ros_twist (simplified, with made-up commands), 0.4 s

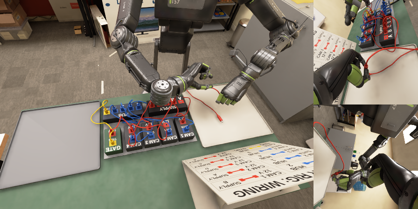R 454 97 223, -5 94 -33, -95 6 29, 13, tips 15 27 124, 15 67 125, 6 43 74, -10 41 66, -22 39 59. L 449 194 95, -1 -3 -100, -71 71 -1, 2, tips 17 -35 106, 18 -58 108, 7 -45 63, -10 -43 56, -22 -42 51. Base. Camera 856 -102 625, -57 1 -82, -6 100 5

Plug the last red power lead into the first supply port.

right_twist: {linear: {x: 0.000, y: 0.000, z: 0.000}, angular: {x: 0.00, y: 0.00, z: 0.00}}
right_gripper: {position: 0.013}
right_thumb: {thumb_x: 0.000, thumb_y: 0.000, thumb_z: 0.000}
right_index: {index_x: 0.000, index_y: 0.000, index_z: 0.000}
right_middle: {middle_x: 0.000, middle_y: 0.000, middle_z: 0.000}
right_ring: {ring_x: 0.000, ring_y: 0.000, ring_z: 0.000}
right_little: {little_x: 0.000, little_y: 0.000, little_z: 0.000}
left_twist: {linear: {x: -0.029, y: -0.047, z: 0.008}, angular: {x: -0.28, y: 0.18, z: 0.61}}
left_gripper: {position: 0.000}
left_thumb: {thumb_x: 0.000, thumb_y: 0.000, thumb_z: 0.000}
left_index: {index_x: 0.000, index_y: 0.000, index_z: 0.000}
left_middle: {middle_x: 0.000, middle_y: 0.000, middle_z: 0.000}
left_ring: {ring_x: 0.000, ring_y: 0.000, ring_z: 0.000}
left_little: {little_x: 0.000, little_y: 0.000, little_z: 0.000}
cmd_vel: {linear: {x: 0.000, y: 0.000}, angular: {z: 0.000}}
